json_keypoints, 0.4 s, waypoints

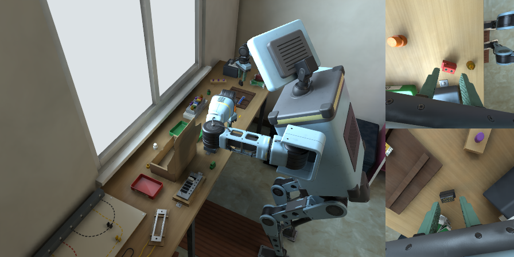R 561 -564 836, 0 0 -100, 82 -58 0, 39. L 460 -33 842, -1 1 -100, -92 40 1, 40. Base. Camera 49 1129 1941, 35 -66 -67, -89 -46 -1
{"right": {"points": [560.8, -563.7, 955.9, 537.2, -546.8, 835.8, 585.3, -580.7, 836.0]}, "left": {"points": [461.0, -34.5, 962.3, 432.6, -21.4, 842.7, 487.9, -45.3, 842.1]}, "base": [0.0, 0.0, 0.000]}

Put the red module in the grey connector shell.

{"right": {"points": [560.8, -563.7, 956.0, 537.2, -546.7, 835.9, 585.3, -580.6, 836.1]}, "left": {"points": [461.1, -35.5, 952.6, 433.7, -20.3, 832.9, 487.1, -48.3, 832.4]}, "base": [-0.2, 0.2, 0.000]}
